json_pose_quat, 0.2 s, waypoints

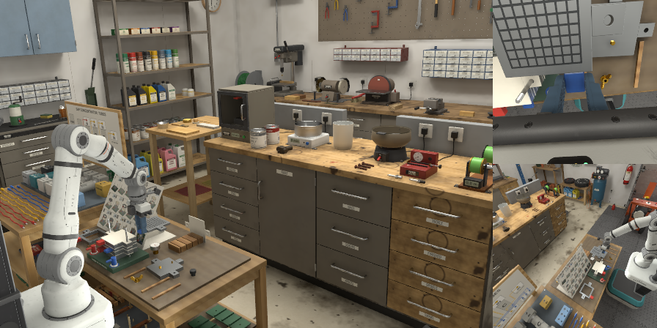R 455 148 182, -1 0 -100, -4 -100 0, 25. Base. Camera -426 -1359 954, 68 68 -29, 70 -72 -5
{"arm": {"position": [0.455, 0.148, 0.182], "rotation": [0.001, 1.000, -0.019, -0.003], "gripper": 0.025}, "base": [0.000, 0.000, 0.000]}

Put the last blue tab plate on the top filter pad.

{"arm": {"position": [0.424, 0.190, 0.200], "rotation": [-0.003, 1.000, -0.012, -0.003], "gripper": 0.000}}
